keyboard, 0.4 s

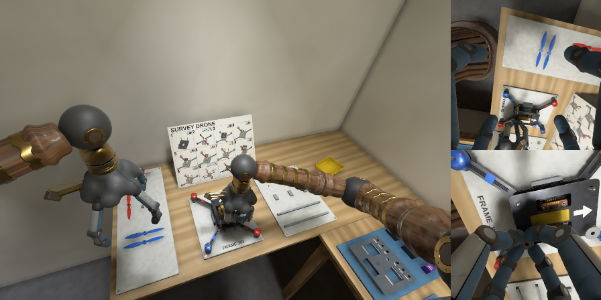R 83 768 452, 0 100 0, 61 0 79, 14, tips 0 -14 178, 15 -4 178, -1 19 178, -17 0 178. L -241 532 317, 0 100 0, -97 0 23, 150, tips 0 85 179, 85 0 179, 0 -85 179, -85 0 179. Base. Camera 852, 4 68 74, 100 -6 0

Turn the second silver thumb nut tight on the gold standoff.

R> d1 r4 w1 z2 thumb 0 -11 6 index 19 -15 12 middle -1 22 12 ring -21 2 12
